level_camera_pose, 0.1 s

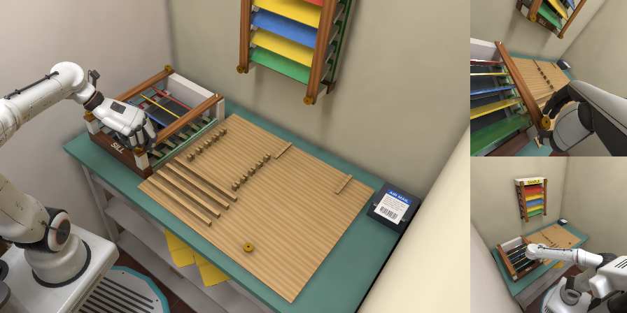R -302 884 908, 7 100 -1, 99 -7 -13, 37, tips 22 37 177, 34 95 178, 9 96 178, -14 57 94, -31 56 84. Base. Camera 1034, 1 72 70, 100 -2 0
R424721477507600499599493487037t500500500i500500500m500500500r500500500l500500500 B500500500

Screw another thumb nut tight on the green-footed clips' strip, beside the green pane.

R424721477507600499599493487028t500509498i499496499m500496499r500500499l501500499
